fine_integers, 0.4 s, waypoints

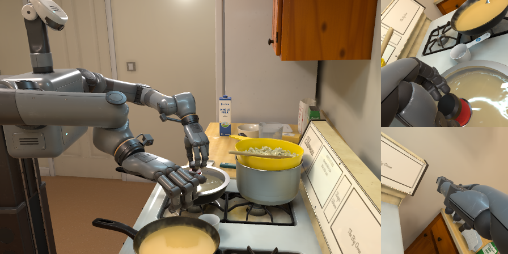R 503 -468 1164, 31 -26 -91, 71 -58 41, 0, tips 66 95 79, 27 81 104, 6 85 110, -16 79 105. L 526 44 1057, -1 1 -100, -50 86 1, 44, tips 17 -17 124, 26 -77 125, 6 -76 125, -13 -41 63. Base. Camera 568 -1065 1507, -5 96 -28, 100 4 -3
50347,-46751,116439,24843,11766,2480,0,6630,9499,7913,2725,8097,10435,560,8473,11040,-1578,7883,10499,52553,4427,105676,8195,-30280,-129,4367,1682,-1663,12359,2630,-7720,12457,560,-7639,12458,-1322,-4057,6264,0,0,0

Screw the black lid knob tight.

50412,-46760,116455,24777,11807,2404,0,6618,9498,7907,2746,8110,10439,560,8488,11044,-1618,7895,10504,52510,4437,105666,19821,-24468,-20,4359,1716,-1584,12355,2595,-7772,12533,560,-7641,12457,-1327,-3977,6623,-87,1,-4
